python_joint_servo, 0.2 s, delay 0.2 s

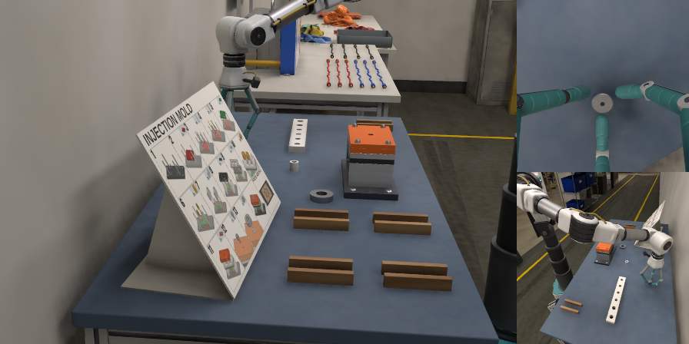R joints 73 44 -95 63 86 -70 24, 654 -430 32, 0 0 -100, 100 -6 0, 33, tips 0 -23 200, 20 12 200, -20 11 200. Torso joints 472. Base. Camera 1152 1203 532, -31 -89 -33, -95 32 1
arm.servo_j([1.278, 0.770, -1.656, 1.101, 1.503, -1.219, 0.418])
arm.gripper.move(0.033)
arm.move_thumb(0.000, -0.023, 0.200)
arm.move_index(0.020, 0.012, 0.200)
arm.move_middle(-0.020, 0.011, 0.200)
torso.move(0.472)
base.move(0.000, 0.000, 0.000)

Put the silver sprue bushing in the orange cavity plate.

arm.servo_j([1.278, 0.770, -1.657, 1.101, 1.503, -1.218, 0.416])
arm.gripper.move(0.023)
arm.move_thumb(0.000, -0.017, 0.200)
arm.move_index(0.016, 0.009, 0.200)
arm.move_middle(-0.015, 0.009, 0.200)
